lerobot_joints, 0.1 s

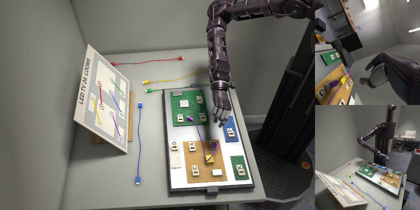R joints -17 65 -14 118 27 -8 1, 433 -250 194, 61 3 -79, 56 70 45, 14, tips 13 21 104, 13 57 105, 6 36 63, -8 34 56, -18 33 50. Torso joints 826. Base. Camera 1019 -71 1040, -50 -38 -78, -55 83 -6
{"j1.pos": -17.4, "j2.pos": 65.2, "j3.pos": -13.6, "j4.pos": 117.7, "j5.pos": 26.9, "j6.pos": -7.6, "j7.pos": 1.0, "grip.pos": 17, "thumb_x.pos": 12.9, "thumb_y.pos": 20.7, "thumb_z.pos": 104.4, "index_x.pos": 12.7, "index_y.pos": 57.4, "index_z.pos": 105.2, "middle_x.pos": 5.5, "middle_y.pos": 36.2, "middle_z.pos": 62.8, "ring_x.pos": -8.4, "ring_y.pos": 33.7, "ring_z.pos": 55.7, "little_x.pos": -17.8, "little_y.pos": 32.7, "little_z.pos": 50.3, "t1.pos": 826.4, "forward.pos": 0.0, "left.pos": 0.0, "turn_left.pos": 0.0}

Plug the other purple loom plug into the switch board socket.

{"j1.pos": -22.0, "j2.pos": 57.3, "j3.pos": -5.6, "j4.pos": 119.7, "j5.pos": 18.1, "j6.pos": -20.0, "j7.pos": -2.3, "grip.pos": 17, "thumb_x.pos": 13.0, "thumb_y.pos": 20.5, "thumb_z.pos": 104.4, "index_x.pos": 12.2, "index_y.pos": 57.4, "index_z.pos": 105.4, "middle_x.pos": 5.8, "middle_y.pos": 36.2, "middle_z.pos": 62.2, "ring_x.pos": -8.4, "ring_y.pos": 33.5, "ring_z.pos": 56.0, "little_x.pos": -17.7, "little_y.pos": 32.6, "little_z.pos": 50.7, "t1.pos": 826.4, "forward.pos": 0.0, "left.pos": 0.0, "turn_left.pos": 0.0}
